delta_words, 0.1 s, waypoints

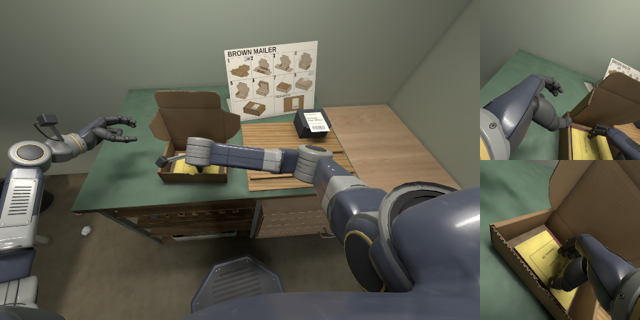R -159 554 387, -3 100 4, -33 -5 94, 57, tips 15 10 124, 21 83 125, 4 83 125, -12 84 121, -28 86 109. L -359 426 424, 82 47 32, 36 0 -93, 57, tips 15 -11 124, 24 -83 126, 6 -83 125, -10 -40 66, -22 -39 60. Base. Head -14 54. Camera 1419, 0 81 58, 100 0 0

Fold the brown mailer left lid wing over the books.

R right 1 down 18 tipaway 1 cw 1 close 1t502500502i500500500m500500500r500500500l500500500 L right 12 up 2 away 28 tipaway 2 ccw 7 tipright 5 open 1t500500500i500500500m500500500r500500500l500500499 B500500500 E501500
